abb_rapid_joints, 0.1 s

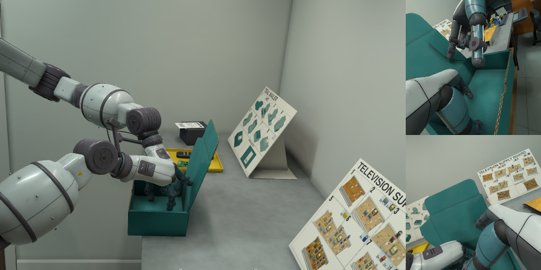R joints 21 22 -23 117 10 -54 84, 677 -55 956, 40 71 -58, 87 -49 -2, 81, tips 21 -14 152, 22 121 155, 8 54 93. L joints 62 36 -69 94 62 -50 -4, 679 26 842, -2 -2 -100, -57 82 -1, 37, tips 21 -19 153, 21 -98 154, 9 -54 91. Torso joints 543. Base. Camera 460 -1100 1439, 27 91 -31, 96 -26 8
T_ROB_R: MoveAbsJ [21.3,21.7,-22.8,116.7,10.1,-54.2,83.8], vmax, fine, tool0;
T_ROB_R: g_MoveTo 81.0;
T_ROB_R: Set_thumb [21.3,-13.8,151.8];
T_ROB_R: Set_index [22.1,121.1,155.4];
T_ROB_R: Set_middle [8.0,54.3,92.8];
T_ROB_L: MoveAbsJ [62.4,36.1,-69.1,93.5,62.4,-50.0,-4.4], vmax, fine, tool0;
T_ROB_L: g_MoveTo 37.2;
T_ROB_L: Set_thumb [21.3,-18.8,152.6];
T_ROB_L: Set_index [20.9,-98.4,154.2];
T_ROB_L: Set_middle [8.6,-54.3,91.3];
Set_torso [543.2];
Set_base [0.0,0.0,0.0];

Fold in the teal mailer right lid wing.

T_ROB_R: MoveAbsJ [21.9,21.5,-22.8,116.3,10.1,-54.3,83.8], vmax, fine, tool0;
T_ROB_R: g_MoveTo 82.8;
T_ROB_R: Set_thumb [21.2,-13.9,152.1];
T_ROB_R: Set_index [22.1,130.1,151.4];
T_ROB_R: Set_middle [8.0,54.2,92.7];
T_ROB_L: MoveAbsJ [62.3,35.5,-69.8,92.2,62.2,-50.5,-4.9], vmax, fine, tool0;
T_ROB_L: g_MoveTo 37.7;
T_ROB_L: Set_thumb [21.5,-17.9,152.9];
T_ROB_L: Set_index [22.0,-97.9,154.3];
T_ROB_L: Set_middle [8.6,-54.3,91.5];
Set_torso [541.7];
Set_base [0.0,-0.1,0.0];
